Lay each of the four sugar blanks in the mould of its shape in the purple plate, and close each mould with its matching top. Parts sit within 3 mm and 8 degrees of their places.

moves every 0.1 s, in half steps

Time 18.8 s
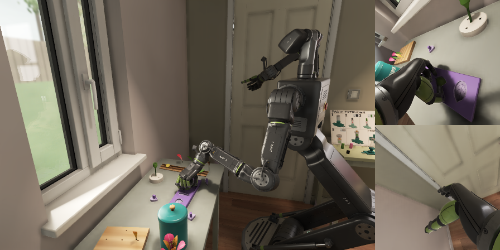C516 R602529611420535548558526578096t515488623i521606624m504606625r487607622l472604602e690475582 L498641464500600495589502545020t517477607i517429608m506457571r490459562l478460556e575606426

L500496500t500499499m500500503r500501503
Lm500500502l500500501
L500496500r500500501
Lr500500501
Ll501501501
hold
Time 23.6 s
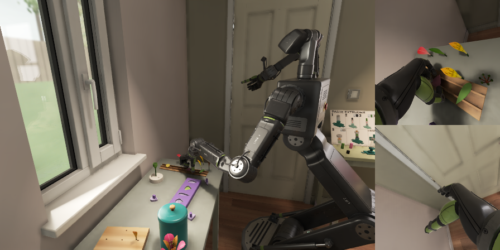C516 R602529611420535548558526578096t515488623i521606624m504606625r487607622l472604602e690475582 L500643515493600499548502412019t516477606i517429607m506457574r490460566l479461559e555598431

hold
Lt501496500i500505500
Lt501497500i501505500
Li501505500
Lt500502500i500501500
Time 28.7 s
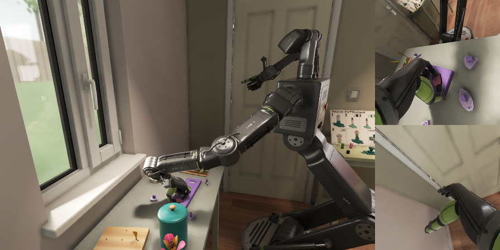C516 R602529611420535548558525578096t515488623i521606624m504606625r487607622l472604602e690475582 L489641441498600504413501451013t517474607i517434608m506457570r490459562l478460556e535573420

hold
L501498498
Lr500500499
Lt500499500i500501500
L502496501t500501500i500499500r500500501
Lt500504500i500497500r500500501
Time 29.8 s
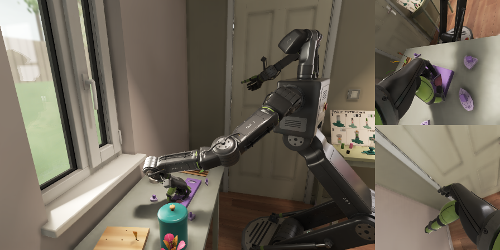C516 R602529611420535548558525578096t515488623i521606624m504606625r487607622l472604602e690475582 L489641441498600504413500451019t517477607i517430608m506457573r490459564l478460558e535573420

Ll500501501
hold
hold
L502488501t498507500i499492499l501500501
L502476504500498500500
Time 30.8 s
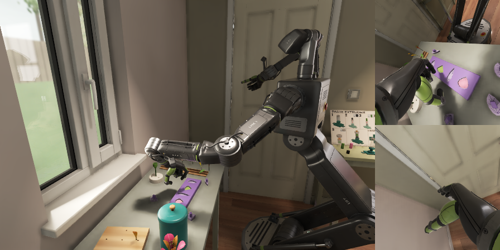C516 R602528611420535548558525578096t515488623i521606624m504606625r487607622l472604602e690475582 L485625457491600504425496434030t516484607i516422607m506457574r490460566l479461560e537571416

L477482602504466508500
L477488602505466511500e493514530
L477490602505466511500
L477494602506466512500
L480498602506466512500
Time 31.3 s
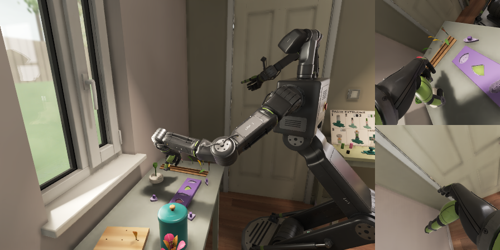C516 R602529611420535548558525578096t515488623i521606624m504606625r487607622l472604602e690475582 L478623483482598504448493415030t516484607i516422607m506457574r490460566l479461560e535576426

L479500603509466512500
L477504602509466512500
L477506602509466512500
L478510601509468512500
L478520598509470512500
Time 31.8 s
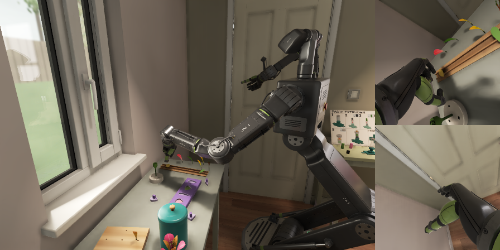C516 R602529611420535548558526578096t515488623i521606624m504606625r487607622l472604602e690475582 L471625514471596504481498402030t516484607i516422607m506457574r490460566l479461560e535582441

L479530589507474510500
L485538568506480509500
L490544545505486506500
L496538519504492505500
L501524506
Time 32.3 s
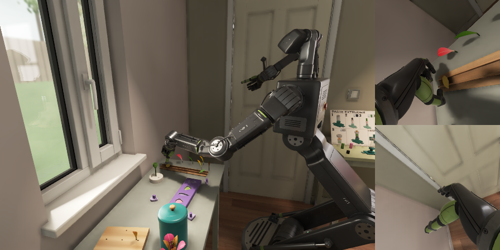C516 R602529611420535548558526578096t515488623i521606624m504606625r487607622l472604602e690475582 L467635528465594503495502400030t516484607i516422607m506457574r490460566l479461560e537585454

hold
L501502498
hold
hold
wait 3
L502496497
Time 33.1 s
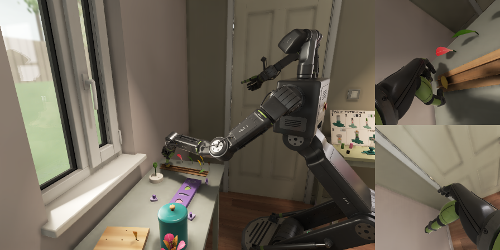C516 R602529611420535548558526578096t515488623i521606624m504606625r487607622l472604602e690475582 L467636528465593503495502400030t516484607i516422607m506457574r490460566l479461560e537586454

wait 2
L501498498
hold
L501500498
L500508500
L499518502
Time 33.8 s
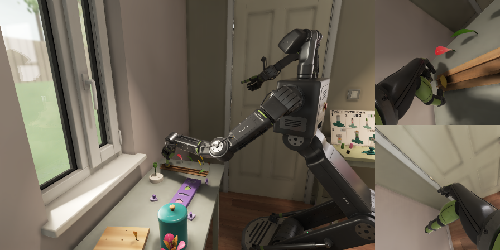C516 R602529611420535548558526578096t515488623i521606624m504606625r487607622l472604602e690475582 L467637528465594503495502400030t516484607i516422607m506457574r490460566l479461560e537586454

L499524502
L500526500
L503518500
L501508498500500500500
hold
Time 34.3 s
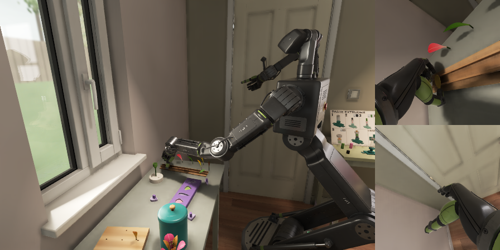C516 R602529611420535548558526578096t515488623i521606624m504606625r487607622l472604602e690475582 L467643528465594503495502400030t516484607i516422607m506457574r490460566l479461560e538587457

hold
Lt501496499i500505500
Lt501495499
Li500502500
Li500501500m500500499r500500499l500500499
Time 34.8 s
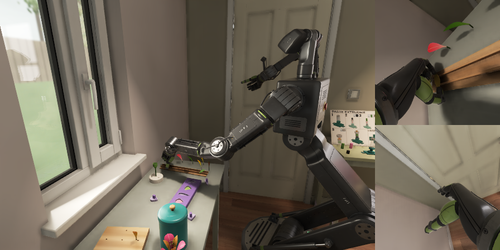C516 R602529611420535548558526578096t515488623i521606624m504606625r487607622l472604602e690475582 L467643528465594503495502400023t517480606i516426607m506457574r490460566l479461560e538587457

Li500501500m500500501r500500501
Li500502500m500500499r500500499
Li500502500m500500498r500499498l500500498
Lt500499500i500503500m500500497r500500497
Li500502500m500500497r500499498l500500498
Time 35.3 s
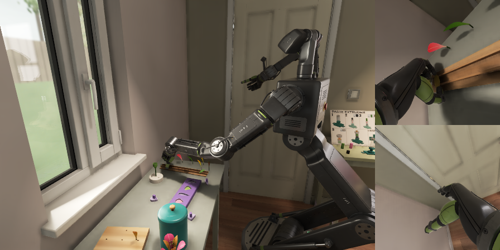C516 R602529611420535548558526578096t515488623i521606624m504606625r487607622l472604602e690475582 L467643528465594503495502400021t517479606i517429607m506457571r490460563l479461557e538587457

hold
L503494500i500499500
L503492500m500500501
L501488498r500500501l500500501
L501482498t500501500i500499500m500500504r500501503l500500502
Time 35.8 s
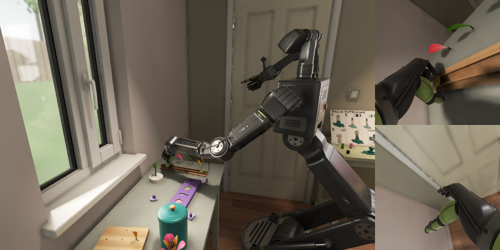C516 R602529611420535548558526578096t515488623i521606624m504606625r487607622l472604602e690475582 L467641528465594503495501400020t517478606i517428607m506457571r490459563l478461557e538587456

L500478500
L502480501l500500502
L503486500
L501492498
hold
hold
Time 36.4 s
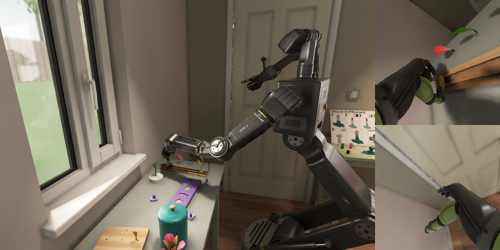C516 R602529611420535548558526578096t515488623i521606624m504606625r487607622l472604602e690475582 L467638528465594503495502400022t517479606i517428607m506457574r490460566l478461559e537586455

hold
L500496500501496498500
L500496500502492497500
L500494500505484494500
L500496500507476490500t500499500
L500494500505472489500t500497500i500503500m500500499
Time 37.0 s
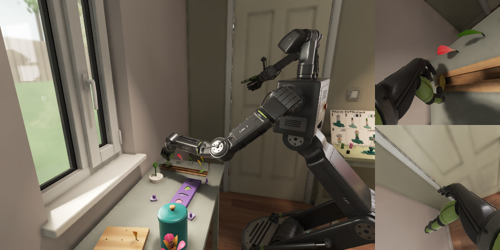C516 R602529611420535548558526578096t515488623i521606624m504606625r487607622l472604602e690475582 L467637528469595502507505400021t517479606i517428607m506457574r490460566l478461559e538587455

L500494500507470488500i500502500m500500501
L500496500507470488500t500497500i500503500m500500499
L500496500505470489500t500501500i500500501m500500501
L500496500505468489500t500499500i500503500m500500499l501500499
L500496500503468490500t500501500i500499500m500500501l501500500
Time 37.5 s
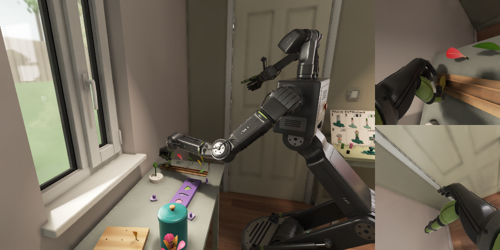C516 R602529611420535548558526578096t515488623i521606624m504606625r487607622l472604602e690475582 L467637528480598500537508407017t517476606i517431608m506457574r490460566l479461559e540589456

L499494502503470490500i500499500
L499494502503470490500
L500496500503468490500
L498496499500470490500
L498496499499476492500
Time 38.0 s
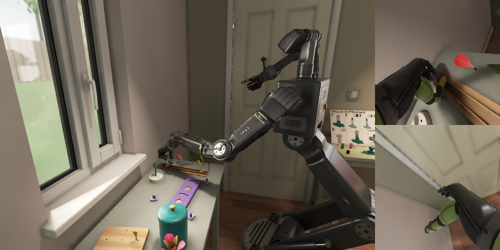C516 R602529611420535548558526578096t515488623i521606624m504606625r487607622l472604602e690475582 L467636528491600498563504422018t517477606i517430608m506457575r490460566l479461559e541590459

L499494502500480493500
L500496500501486496500
hold
L501498498500498500500
hold
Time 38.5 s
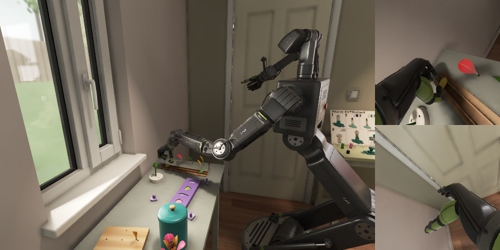C516 R602529611420535548558526578096t515488623i521606624m504606625r487607622l472604602e690475582 L467636528495600497571502429018t517477606i517430608m506457575r490460566l479461559e541590461

hold
L503508500
L504520498
L504526498
L501526498500500500500
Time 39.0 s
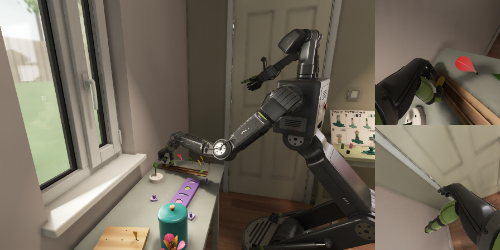C516 R602529611420535548558526578096t515488623i521606624m504606625r487607622l472604602e690475582 L467640528495600497571502430018t517477606i517430608m506457575r490460566l479461559e542590461

L500518500
L500506500
hold
Lt501496500i501505500
hold
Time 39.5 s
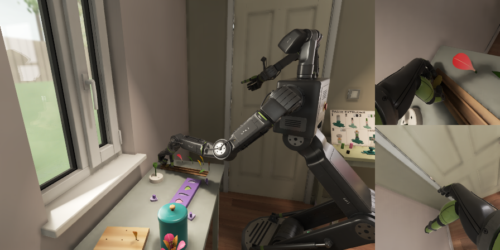C516 R602529611420535548558526578096t515488623i521606624m504606625r487607622l472604602e690475582 L467643528495600497571501430015t517475606i518433608m506457575r490460566l479461559e542590462

Lt500496500i500505500
Lt500497500i500505500
Li500505500
Lt500501500i500501500m500500499
Li500501499m500500497r500499498l500500498
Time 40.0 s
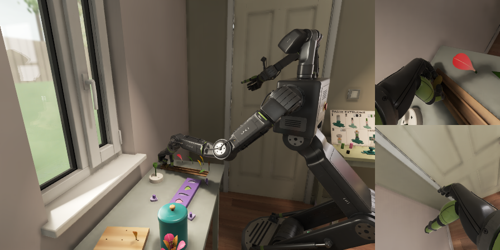C516 R602529611420535548558526578096t515488623i521606624m504606625r487607622l472604602e690475582 L467643528495600497571501430012t517473607i518436608m506457574r490460566l479461559e542590462

Lt500497499i500503499
Lm500500497r500500497l500500498
Lt500498499m500500497r499500498l500500498
hold
hold
L501494498t500498499r500499499
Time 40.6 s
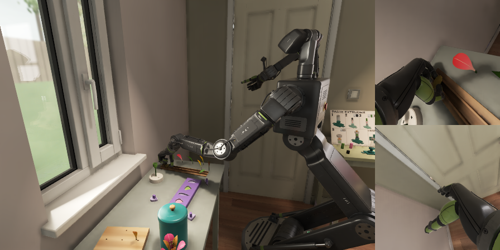C516 R602529611420535548558526578096t515488623i521606624m504606625r487607622l472604602e690475582 L467643528495600497571501430011t517473607i518436608m506457569r490460562l479461556e542590462

L501486498500498500500
L504464495500490500500
L508444489500480500500
L515436479500472500500
L525442469501466498500
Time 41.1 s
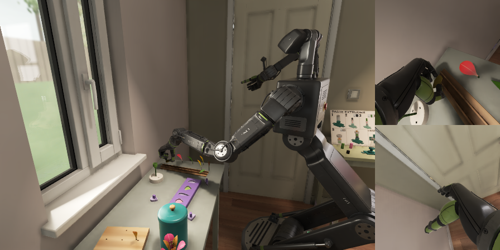C516 R602529611420535548558526578096t515488623i521606624m504606625r487607622l472604602e690475582 L469632526495600496580502440011t517472607i517436609m506457569r490459561l479461556e543592459

L531456461501462498500
L535470456501462498500
L536480454500462500500
L537488453498462499500
L537494453500462497500
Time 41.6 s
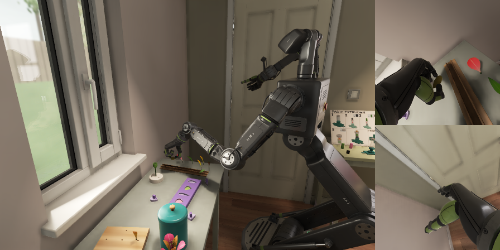C516 R602529611420535548558526578096t515488623i521606624m504606625r487607622l472604602e690475582 L478624514497600496596502473011t517472607i517436609m506457569r490459561l479461556e550598453

L537496453501462498500e525518483
L536498454498462499500
L536498454498462499500
L536500454498462499500
L537502453498462499500
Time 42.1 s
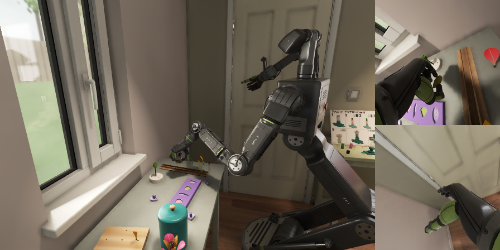C516 R602529611420535548558526578096t515488623i521606624m504606625r487607622l472604602e690475582 L488624501499600495600502509011t517472607i517436609m506457569r490459561l479461556e558603449

L537504453498464499500
L537506453498464499500
L538508451498462499500
L538512451498462499500
L535524452498462499500
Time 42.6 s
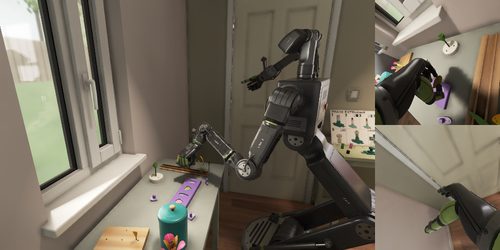C516 R602529611420535548558526578096t515488623i521606624m504606625r487607622l472604602e690475582 L498626487501600495590501544011t517472607i517436609m506457569r490459561l479461556e567608448

L532534456498464499500
L524540468497472500500e528510493
L514544481497480500500e521506495
L509536492500488500500e513504499
L502522497
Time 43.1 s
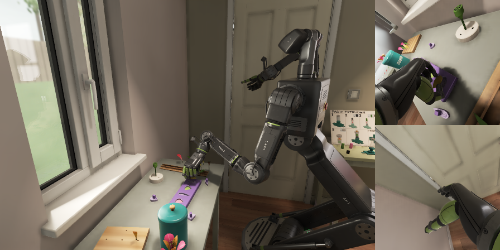C516 R602529611420535548558526578096t515488623i521606624m504606625r487607622l472604602e690475582 L504637480502600494577502564011t517472607i517436609m506457569r490459561l479461556e574610446

L501510498
hold
hold
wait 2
L499498502
hold
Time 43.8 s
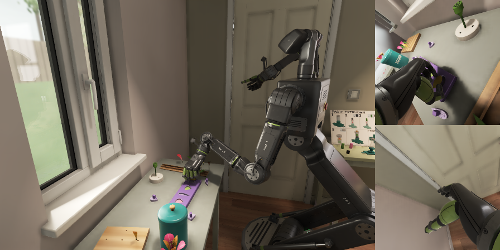C516 R602529611420535548558526578096t515488623i521606624m504606625r487607622l472604602e690475582 L504638480502600494577502564011t517472607i517436609m506457569r490459561l479461556e574610446

L498500499
hold
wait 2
L500502500498494499500
L500506500498488499500
L498510499500490500500
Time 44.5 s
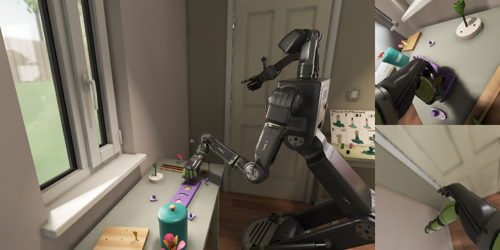C516 R602529611420535548558526578096t515488623i521606624m504606625r487607622l472604602e690475582 L504639480503600494574502567011t517472607i517436609m506457569r490459561l479461556e574610448

L498512499500494500500
L500510500
L500506500500498500500
hold
hold
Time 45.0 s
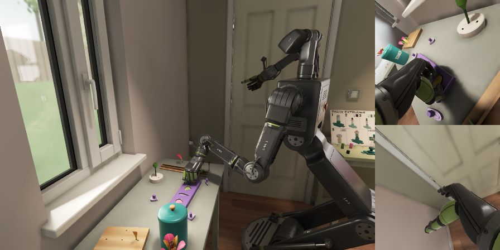C516 R602529611420535548558526578096t515488623i521606624m504606625r487607622l472604602e690475582 L504641480503600494572502570011t517472607i517436609m506457569r490459561l479461556e575610449

hold
Lt500499500i501502499
Lt500499500i500501500
Lt500502500i500498500
Lt499504500i499496500
Lt500503500i500495500m500500501
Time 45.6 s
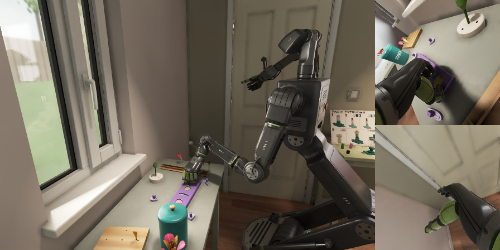C516 R602529611420535548558526578096t515488623i521606624m504606625r487607622l472604602e690475582 L503641480503600494572502570014t517474607i517434609m506457569r490459561l479461556e575610449

Lt500501499i500497499m500500503r500500502l500500502
Lt500499499i500499499m500500504r500501503
L500496500r500501503
Li500501500m500500502r500500502l500500502
Lr500500502
